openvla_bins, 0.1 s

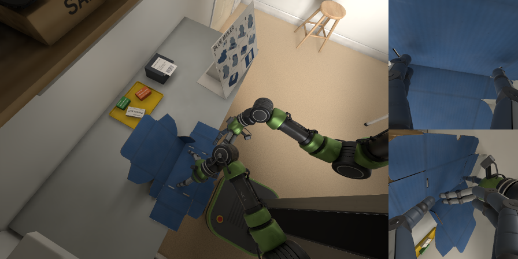R 101 71 767, -66 74 17, 9 30 -95, 60, tips 0 -39 145, 12 38 146, -12 38 146. L -37 171 776, -54 10 83, -36 87 -34, 126, tips 0 75 145, 12 -74 147, -12 -74 147. Base. Camera 1617, 9 -38 -92

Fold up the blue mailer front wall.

138 140 128 119 129 138 121 128 128 128 128 128 128 128 128 128 125 127 128 122 139 123 255 128 128 128 128 128 128 128 128 128 128 128 128
